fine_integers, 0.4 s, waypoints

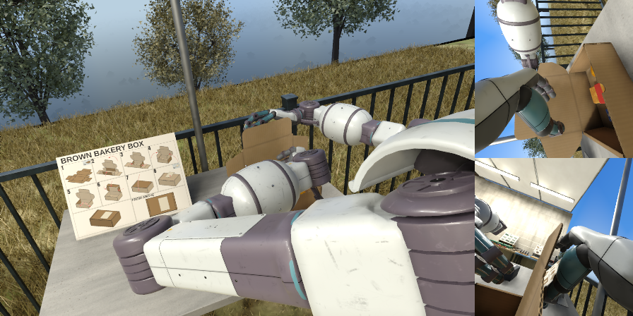R 848 12 224, -18 81 -56, 8 58 81, 119, tips 21 -14 152, 30 129 154, 6 130 154. L 716 26 175, 77 40 -51, -51 86 -10, 67, tips 21 -14 153, 30 -101 155, 6 -102 154. Base. Camera -52 454 722, 82 -30 -49, -40 -91 -10
84780,1206,22434,156,-26129,-13470,11900,2147,-1382,15178,3024,12946,15367,580,13042,15450,71639,2572,17522,-6125,20183,2199,6681,2117,-1429,15326,2969,-10131,15467,575,-10169,15450,0,0,0

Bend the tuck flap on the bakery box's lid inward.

84819,1195,22507,160,-26135,-13476,11900,2144,-1393,15225,3022,12945,15372,580,13084,15470,73682,1227,18084,-2869,18905,2362,6661,2128,-1477,15327,2965,-10150,15468,581,-10135,15450,0,18,2
